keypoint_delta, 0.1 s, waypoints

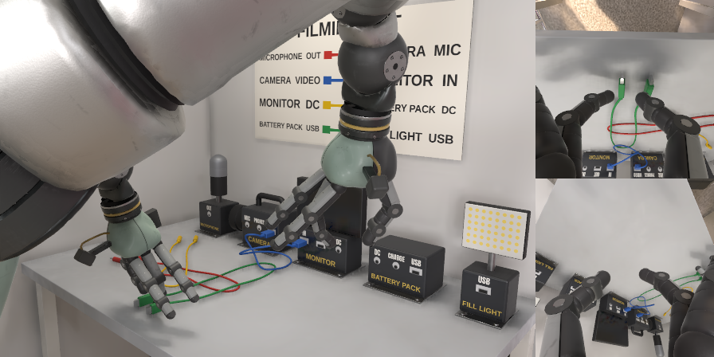R 108 203 629, -4 97 26, -99 0 -14, 35, tips 0 -27 145, 23 100 131, 0 26 147, -23 102 129. L -202 352 794, 19 96 19, -69 -1 72, 25, tips 0 23 145, 23 -102 130, 0 -20 146, -23 -102 130. Base. Camera 395, 0 20 98, 100 0 0

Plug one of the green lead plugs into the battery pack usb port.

R500500500495500499504500501t500500500i500502498m500500500r500500501 L506516500506500492492499506t500495499i500501500m500508498r500501501 B500500500
